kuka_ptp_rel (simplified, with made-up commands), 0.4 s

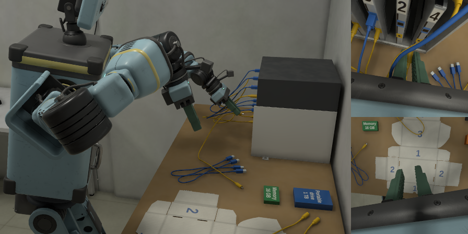R joints 146 68 -104 130 99 -90 61, 374 -298 1217, 38 -1 -92, -1 -100 1, 22. L joints 92 57 -91 100 55 -44 42, 602 283 1007, 67 -20 -71, -28 -96 1, 11. Torso joints 500. Base. Camera 279 -1239 1632, 4 92 -39, 100 -5 -2

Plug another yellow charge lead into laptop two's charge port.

R: PTP_REL {A1 -0.19, A2 -0.06, A3 -0.14, A4 0.12, A5 -0.09, A6 0.12, A7 0.15}
L: PTP_REL {A1 -4.34, A2 -5.22, A3 -3.42, A4 -12.98, A5 1.17, A6 10.19, A7 -4.71}
L: GRIP(0.0)
SET_torso({t1 1.0})
